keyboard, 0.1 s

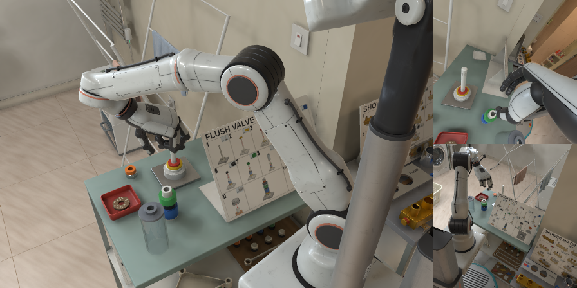R -180 764 951, -3 99 13, 97 -1 25, 46, tips 21 32 176, 34 99 178, 9 99 178, -14 57 94, -30 56 84. Base. Camera 1035, -2 62 78, 100 3 0

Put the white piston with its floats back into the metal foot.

> f22 s6 k1 q1 x22 thumb 1 11 -3 index 0 -6 -2 middle 0 -5 -2 ring 0 0 -2 little 0 0 -3
